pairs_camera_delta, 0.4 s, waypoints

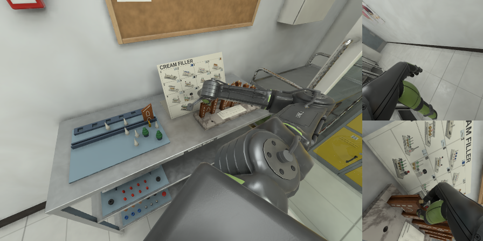R 147 -95 734, 46 42 78, -42 -67 61, 0, tips 15 37 124, 16 56 125, 7 45 62, -10 42 56, -22 42 51. L -492 439 5, -1 70 72, 99 8 -7, 96, tips 15 12 123, 21 -106 124, 4 -106 125, -13 -107 122, -28 -104 102. Base. Head -52 46. Camera 566, 0 -70 -72

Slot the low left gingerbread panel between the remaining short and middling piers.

R: position x=+0 y=+9 z=+9 rotation rx=+0.0 ry=+0.0 rz=-0.2 thumb thumb_x=+0 thumb_y=+7 thumb_z=-2 index index_x=+1 index_y=-8 index_z=-3 middle middle_x=+0 middle_y=+0 middle_z=+0 ring ring_x=+0 ring_y=+0 ring_z=+0 little little_x=+0 little_y=+0 little_z=+0 | L: position x=+0 y=+0 z=+0 | base forward=+0 left=+0 turn_left=+0.0
